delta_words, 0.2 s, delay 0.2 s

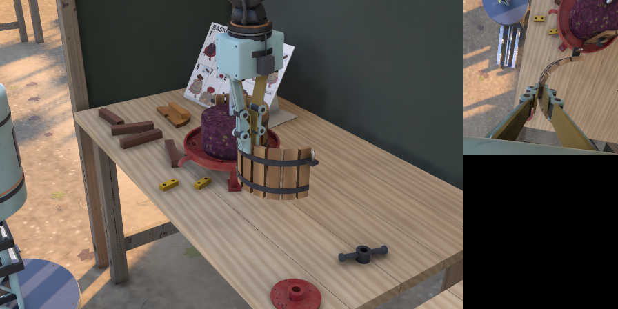R 39 528 1053, 1 100 -1, 80 0 60, 10. Camera 1531, 0 47 88, 100 0 0

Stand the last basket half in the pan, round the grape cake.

R left 32 up 63 away 71 tipaway 1 cw 1 close 10
